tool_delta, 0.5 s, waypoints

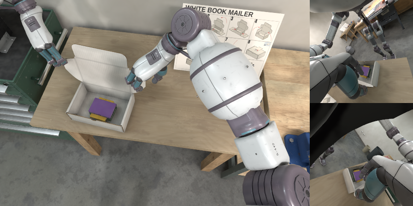R -15 592 388, -9 98 16, -91 -2 -41, 38, tips 21 28 153, 30 86 154, 6 87 154. L -354 600 508, 15 99 9, -49 0 87, 37, tips 22 -29 153, 30 -87 155, 5 -87 155. Base. Camera 1698, 2 89 46, 100 -2 0

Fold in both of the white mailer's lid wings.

R450498543495500468497t500502500i500501500m500500501 L483495536502500515501t500500500i500500500m500500500 B500500500
